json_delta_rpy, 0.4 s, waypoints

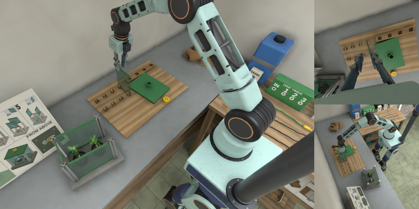R 671 -28 218, 16 1 -99, -1 -100 -1, 28. Base. Camera 35 426 869, 39 -48 -78, -73 -69 6

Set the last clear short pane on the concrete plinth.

{"arm": {"position": {"x": 3.1, "y": -7.8, "z": -0.6}, "rotation": {"roll": -0.5, "pitch": -0.3, "yaw": 0.3}}, "base": {"forward": -0.1, "left": 0.2, "turn_left": 0.0}}
